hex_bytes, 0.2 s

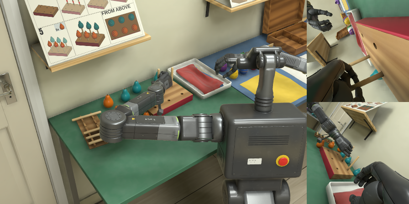R 332 956 1423, -49 87 4, -86 -50 8, 26, tips 15 26 125, 21 67 126, 4 68 125, -12 68 122, -27 69 109. L 20 980 1403, -43 29 85, -89 2 -46, 1, tips 18 -34 106, 19 -57 108, 6 -45 64, -10 -42 57, -22 -41 52. Base. Camera 1083, 0 62 78, 100 0 0

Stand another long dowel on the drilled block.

800800800800800800B858008008008008008008008008008008008008008008008158017FA800800800FFF800800800800800800800800800800800800800800800800800800
